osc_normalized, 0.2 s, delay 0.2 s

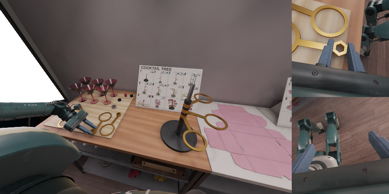R 215 -250 306, 0 0 -100, 0 -100 0, 110. L 295 461 32, 18 -72 -67, -97 -24 0, 27. Base. Head 25 34. Camera 109 37 497, 75 35 -56, 43 -90 0

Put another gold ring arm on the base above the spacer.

[0.000, 0.000, 0.000, 0.000, 0.000, 0.000, -1.00, 0.001, -0.003, 0.119, 0.000, 0.000, 0.000, 1.00, 0.000, 0.000, 0.000, 0.000, 0.000]
